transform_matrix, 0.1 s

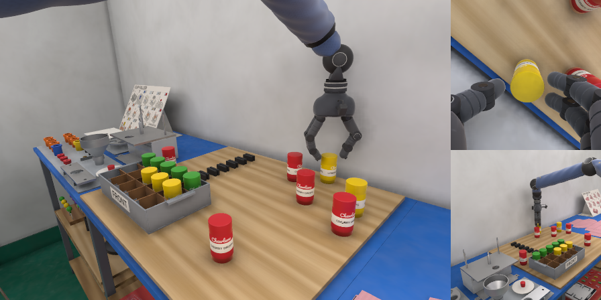R 1032 -141 108, 0 0 -100, -77 64 0, 53, tips 0 -39 176, 15 37 178, -15 37 178. Base. Camera 373 -635 388, 49 81 -32, 85 -53 -5
matrix: -0.640 -0.768 -0.003 1.032 -0.768 0.640 0.004 -0.141 -0.001 0.005 -1.000 0.108; gripper: 0.053; thumb: 0.000 -0.039 0.176; index: 0.015 0.037 0.178; middle: -0.015 0.037 0.178
base: 0.000 0.000 0.000

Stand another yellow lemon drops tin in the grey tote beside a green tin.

matrix: -0.640 -0.768 -0.002 1.032 -0.768 0.640 0.004 -0.141 -0.001 0.004 -1.000 0.102; gripper: 0.044; thumb: 0.000 -0.034 0.176; index: 0.015 0.032 0.178; middle: -0.015 0.033 0.178
